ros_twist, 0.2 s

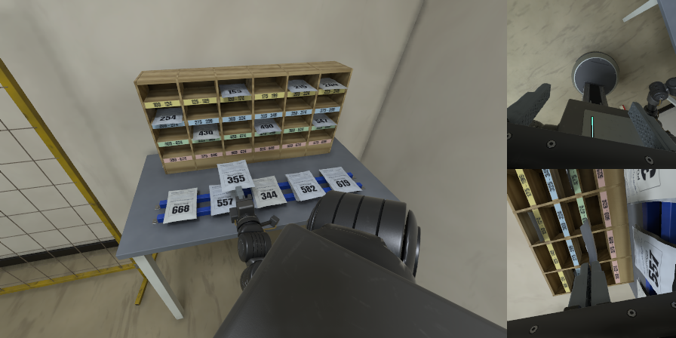R 413 -460 903, 74 -68 1, 1 -1 -100, 3. L 300 120 1289, 0 0 -100, 0 -100 0, 110. Base. Head -57 39. Camera 98 -71 1401, 43 -65 -63, -83 -55 0

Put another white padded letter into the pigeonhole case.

right_twist: {linear: {x: -0.090, y: -0.197, z: 0.084}, angular: {x: -0.04, y: -0.07, z: -0.03}}
right_gripper: {position: 0.000}
left_twist: {linear: {x: 0.000, y: 0.000, z: 0.000}, angular: {x: 0.00, y: 0.00, z: 0.00}}
left_gripper: {position: 0.110}
cmd_vel: {linear: {x: 0.000, y: 0.000}, angular: {z: 0.00}}
head: {pan: 0.00, tilt: 0.00}
